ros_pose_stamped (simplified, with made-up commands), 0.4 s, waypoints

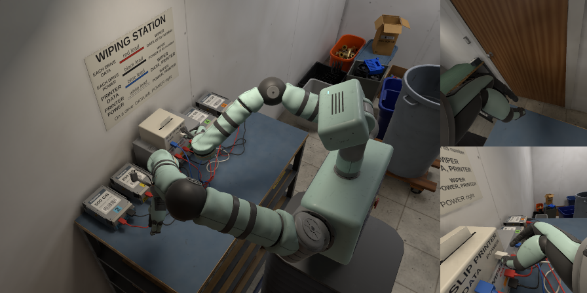R 615 -52 187, 82 -2 -58, -5 -100 -4, 13, tips 13 21 104, 13 58 105, 6 36 62. L 459 347 192, 22 27 -94, 76 -65 -1, 8, tips 13 -25 105, 13 -54 105, 5 -36 63. Base. Camera -30 714 1132, 38 -59 -71, -84 -54 0
right_pose: {position: {x: 0.6154, y: -0.0518, z: 0.1871}, orientation: {x: -0.887, y: 0.030, z: -0.460, w: 0.007}}
right_gripper: {position: 0.0133}
right_thumb: {thumb_x: 0.0130, thumb_y: 0.0211, thumb_z: 0.1043}
right_index: {index_x: 0.0126, index_y: 0.0580, index_z: 0.1054}
right_middle: {middle_x: 0.0057, middle_y: 0.0360, middle_z: 0.0622}
left_pose: {position: {x: 0.4588, y: 0.3472, z: 0.1917}, orientation: {x: -0.894, y: -0.414, z: -0.157, w: 0.077}}
left_gripper: {position: 0.0077}
left_thumb: {thumb_x: 0.0127, thumb_y: -0.0246, thumb_z: 0.1045}
left_index: {index_x: 0.0128, index_y: -0.0535, index_z: 0.1053}
left_middle: {middle_x: 0.0052, middle_y: -0.0364, middle_z: 0.0627}
base: {forward: 0.0000, left: 0.0000, turn_left: 0.000}

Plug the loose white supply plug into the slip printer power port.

right_pose: {position: {x: 0.5209, y: -0.0555, z: 0.2343}, orientation: {x: -0.910, y: -0.068, z: -0.408, w: 0.037}}
right_gripper: {position: 0.0137}
right_thumb: {thumb_x: 0.0130, thumb_y: 0.0210, thumb_z: 0.1042}
right_index: {index_x: 0.0125, index_y: 0.0583, index_z: 0.1052}
right_middle: {middle_x: 0.0056, middle_y: 0.0362, middle_z: 0.0619}
left_pose: {position: {x: 0.4578, y: 0.3469, z: 0.1922}, orientation: {x: -0.893, y: -0.414, z: -0.157, w: 0.077}}
left_gripper: {position: 0.0078}
left_thumb: {thumb_x: 0.0126, thumb_y: -0.0247, thumb_z: 0.1045}
left_index: {index_x: 0.0126, index_y: -0.0538, index_z: 0.1053}
left_middle: {middle_x: 0.0055, middle_y: -0.0364, middle_z: 0.0621}
base: {forward: 0.0000, left: 0.0002, turn_left: 0.000}
